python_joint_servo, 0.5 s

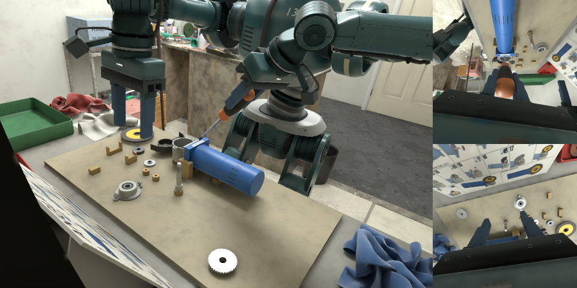R joints 99 -1 -92 47 -85 92 48, 586 3 211, 7 0 -100, 0 -100 0, 64. L joints 103 57 -96 120 -62 57 133, 385 89 229, 0 -62 -79, 97 -20 16, 29. Torso joints 422. Base. Camera 875 405 438, -71 -52 -47, -62 78 7
right.servo_j([1.723, -0.012, -1.608, 0.823, -1.488, 1.599, 0.832])
right.gripper.move(0.064)
left.servo_j([1.801, 0.987, -1.680, 2.102, -1.088, 0.995, 2.323])
left.gripper.move(0.029)
torso.move(0.422)
base.move(0.000, 0.000, 0.000)

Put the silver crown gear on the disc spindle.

right.servo_j([1.637, -0.097, -1.627, 0.725, -1.484, 1.576, 0.818])
left.servo_j([1.800, 0.989, -1.679, 2.102, -1.087, 0.994, 2.322])
left.gripper.move(0.000)
